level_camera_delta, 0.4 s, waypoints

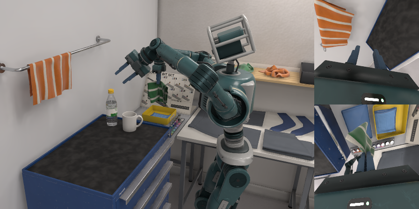R 23 636 1974, 1 100 -1, 39 0 92, 3. L -146 408 1328, -75 65 9, 65 76 -7, 40. Base. Camera 973, 1 37 93, 100 -2 0

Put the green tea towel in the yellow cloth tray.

R506614611500510501497 L500500500 B500500500
